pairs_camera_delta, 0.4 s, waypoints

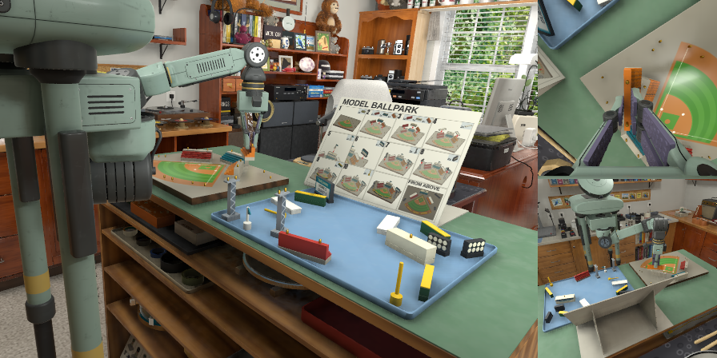R -53 -108 1178, -5 96 27, -98 0 -20, 9. Base. Camera 349, 5 -96 -27

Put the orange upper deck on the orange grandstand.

position x=-24 y=+5 z=+22 rotation rx=-0.3 ry=+13.9 rz=+3.8 grip=-4 | base forward=+0 left=+0 turn_left=+0.0
